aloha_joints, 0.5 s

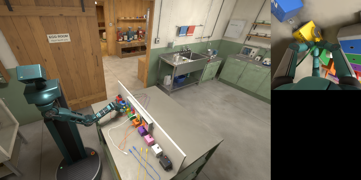R joints -92 37 77 33 -82 50, 3 658 941, 1 82 -57, 87 28 41, 10, tips 0 -14 152, 9 5 151, -13 8 151. Torso joints 644. Base. Camera 991 199 1943, -71 42 -56, 49 87 3
[-1.606, 0.650, 1.337, 0.574, -1.426, 0.874, 0.07, 0.000, -0.014, 0.152, 0.009, 0.005, 0.151, -0.013, 0.008, 0.151, 0.644, 0.000, 0.000, 0.000]

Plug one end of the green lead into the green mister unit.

[-1.606, 0.643, 1.334, 0.575, -1.418, 0.869, 0.05, 0.000, -0.012, 0.151, 0.009, 0.005, 0.151, -0.012, 0.007, 0.151, 0.644, 0.000, 0.000, 0.000]
